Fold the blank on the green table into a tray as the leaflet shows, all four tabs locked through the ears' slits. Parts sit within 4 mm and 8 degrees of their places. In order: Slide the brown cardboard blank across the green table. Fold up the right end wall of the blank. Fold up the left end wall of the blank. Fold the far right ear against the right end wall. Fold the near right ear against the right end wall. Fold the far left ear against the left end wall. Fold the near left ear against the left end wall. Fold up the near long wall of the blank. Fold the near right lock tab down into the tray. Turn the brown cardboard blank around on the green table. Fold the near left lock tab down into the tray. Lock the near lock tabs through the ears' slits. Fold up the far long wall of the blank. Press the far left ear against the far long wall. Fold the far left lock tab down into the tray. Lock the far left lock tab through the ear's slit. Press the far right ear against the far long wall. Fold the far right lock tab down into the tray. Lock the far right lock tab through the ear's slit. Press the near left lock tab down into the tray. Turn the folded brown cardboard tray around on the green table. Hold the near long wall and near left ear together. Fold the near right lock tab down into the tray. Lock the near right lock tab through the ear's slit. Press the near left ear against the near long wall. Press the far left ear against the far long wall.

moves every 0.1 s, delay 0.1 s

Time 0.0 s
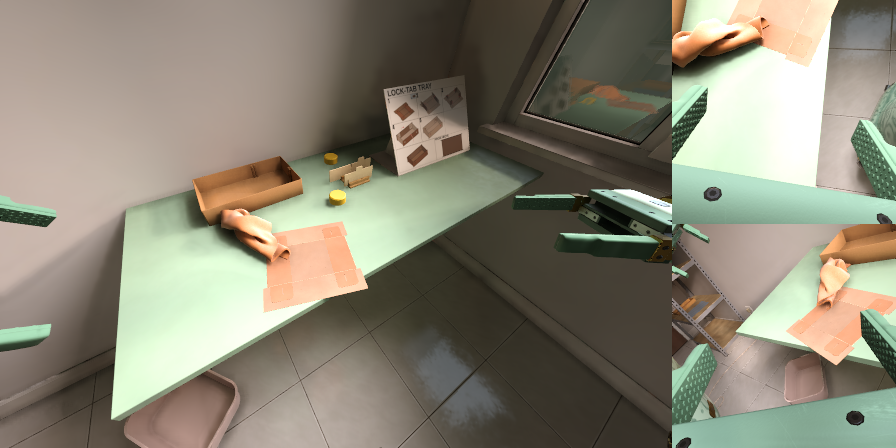C544 R565552307404516523527528592110e613595245 L431545282538579548544531416110e361541219 E489544

hold
R500497499e502497498 L500498499
R500492499e506489494 L500492499e501494499
R500486498e509480491 L500486498e501487498
R501481498501500500500e509474490 L501480498501500500500e502482498
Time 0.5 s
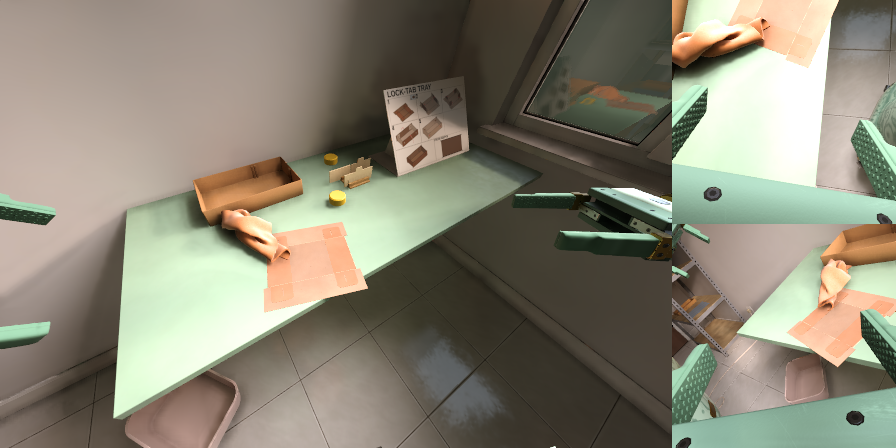C544 R565551308404516523527528592110e614595245 L431545283538579548544531416110e361542220 E489544

R501475498e510470492 L501475498e502480501
R500472499e510469495 L500473499e503480504
R500476500e507472495 L500475500e502480502
R500479500e505474494 L500478500e502479498
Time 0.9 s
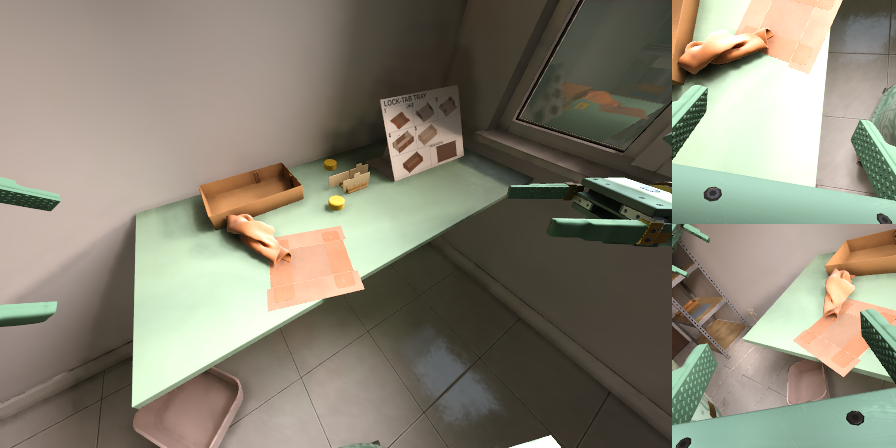C544 R564549312404516523526527593110e617592246 L430543287538579549544531416110e361543225 E489544

R500479499e504474495 L500479499e502479497
R500478499e505474495 L500478499e502479497
R500478500e505474496 L500478500e502479498
R500480500e504475496 L500480500e502479498
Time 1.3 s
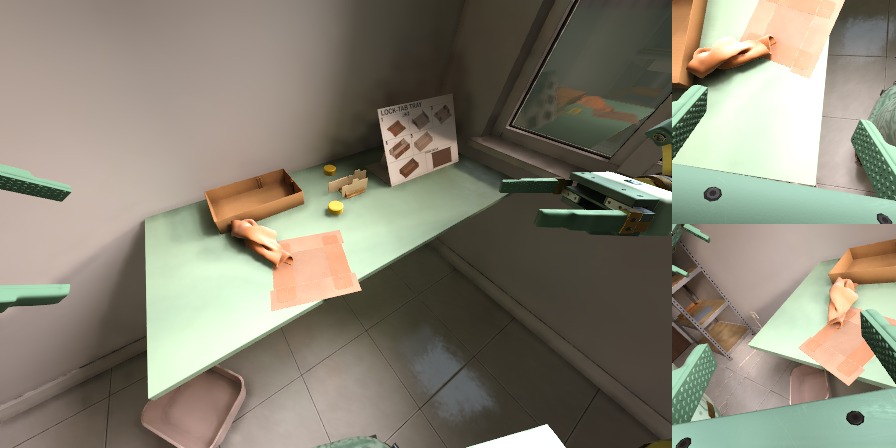C544 R563550316404516523526527593110e618590248 L429543291538579549544531416110e362543228 E489544

R500480500e504475496 L500480500e502480497
R500479500e504475496 L500479500e502479498
R500480500e504475496 L500479500e502479498
R500480500e504475496 L500480500e502479498
